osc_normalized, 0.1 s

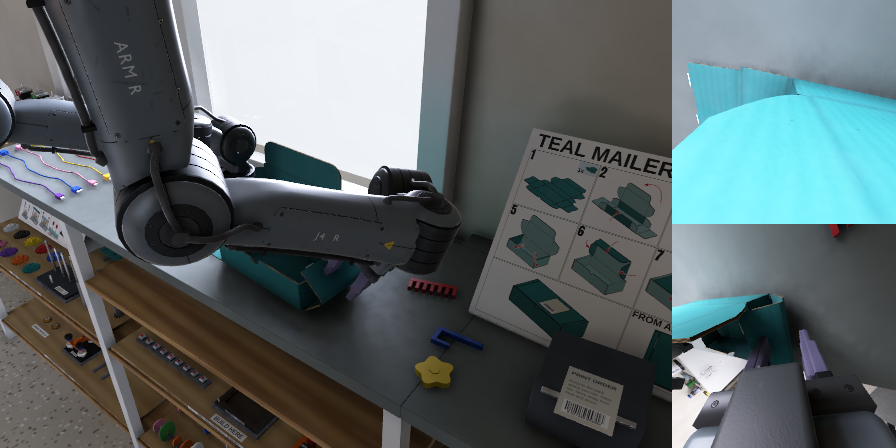R 370 -176 60, 4 48 -88, -5 -88 -48, 43. L 390 82 15, 1 -1 -100, -5 -100 1, 7. Base. Camera -153 -593 565, 66 54 -52, 63 -78 -2

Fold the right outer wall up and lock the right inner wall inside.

[0.003, 0.063, -0.003, 0.000, 0.000, 0.000, 0.08, 0.000, 0.000, 0.000, 0.000, 0.000, 0.000, 0.92, 0.000, 0.000, 0.000]
